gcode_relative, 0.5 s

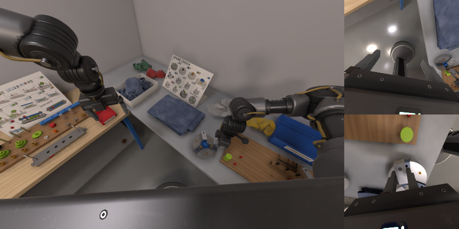R 378 -293 121, 0 0 -100, -93 38 0, 26. L 431 238 369, 0 0 -100, 22 -97 0, 110. Base. Camera 125 -4 760, 60 -3 -80, -6 -100 0

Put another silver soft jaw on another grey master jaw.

T1 G91 G1 X-3.9 Y19.0 Z-12.4 A0.0 B0.3 C-5.2 S0.0
